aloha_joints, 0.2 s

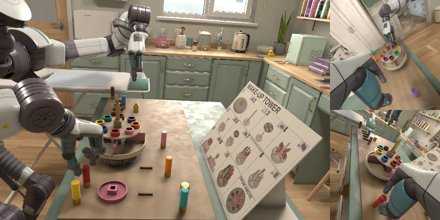R joints 123 74 -79 124 109 -60 -24, 595 -222 926, 1 4 -100, 33 94 4, 16, tips 22 32 153, 23 83 155, 8 54 93. L joints 120 70 -56 123 112 -78 -10, 567 227 1060, 0 0 -100, -39 92 1, 19, tips 21 -30 153, 23 -86 155, 9 -54 93. Torso joints 284. Camera 907 -739 1343, -19 90 -39, 97 23 7
[2.094, 1.223, -0.978, 2.152, 1.947, -1.370, -0.178, 0.16, 0.021, -0.030, 0.153, 0.023, -0.086, 0.155, 0.009, -0.054, 0.093, 2.144, 1.287, -1.385, 2.160, 1.897, -1.050, -0.414, 0.14, 0.022, 0.032, 0.153, 0.023, 0.083, 0.155, 0.008, 0.054, 0.093, 0.284]

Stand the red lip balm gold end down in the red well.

[2.094, 1.224, -0.978, 2.153, 1.948, -1.369, -0.179, 0.16, 0.022, -0.030, 0.153, 0.023, -0.086, 0.155, 0.009, -0.054, 0.092, 2.124, 1.290, -1.390, 2.164, 1.881, -1.033, -0.420, 0.09, 0.022, 0.036, 0.153, 0.024, 0.077, 0.155, 0.008, 0.054, 0.092, 0.284]
